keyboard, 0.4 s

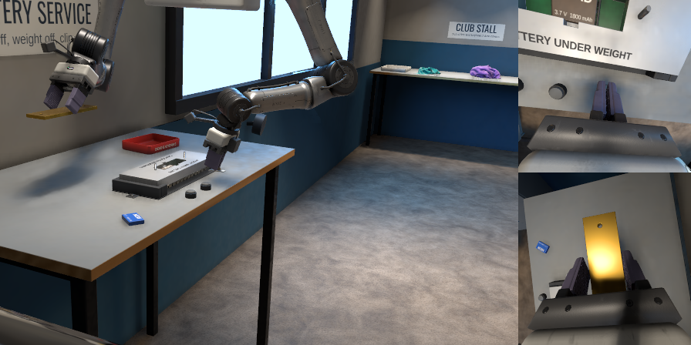R -461 231 1328, -24 76 -60, -92 0 38, 54. L -105 394 1457, -30 95 13, 39 0 92, 3. Base. Camera 442, 1 27 96, 100 -5 0

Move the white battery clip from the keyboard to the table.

R> x10 L> d1 f23 x3
